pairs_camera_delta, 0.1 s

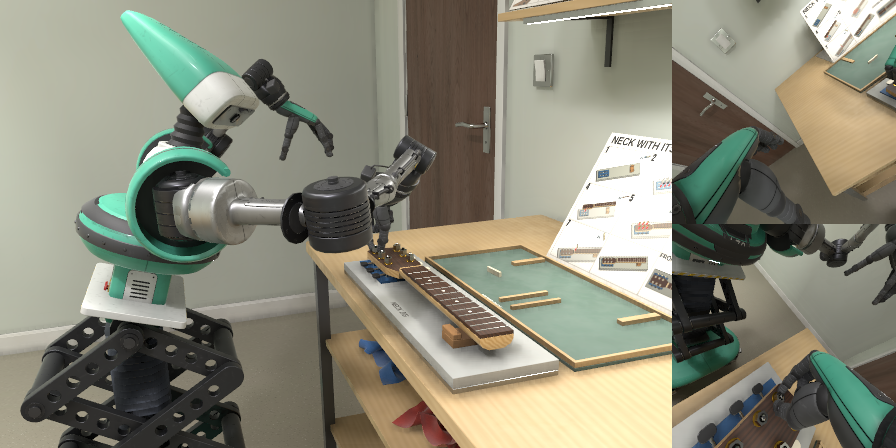R 82 45 1293, 5 97 23, -60 -16 78, 2, tips 13 34 124, 16 58 125, 6 44 67, -10 40 59, -21 40 54. L -73 -173 1542, 5 97 25, -96 11 -24, 96, tips 15 12 123, 21 -106 124, 4 -106 125, -13 -107 122, -28 -104 102. Base. Camera 432, -5 -97 -25

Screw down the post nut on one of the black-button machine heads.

R: position x=+1 y=+0 z=+0 rotation rx=+1.9 ry=+30.0 rz=+7.5 grip=-2 thumb thumb_x=+4 thumb_y=+15 thumb_z=-5 index index_x=+2 index_y=-14 index_z=-6 middle middle_x=+0 middle_y=+0 middle_z=-2 ring ring_x=+0 ring_y=+1 ring_z=-2 little little_x=+0 little_y=+1 little_z=-2 | L: position x=+0 y=+0 z=+0 | base forward=+0 left=+0 turn_left=+0.0
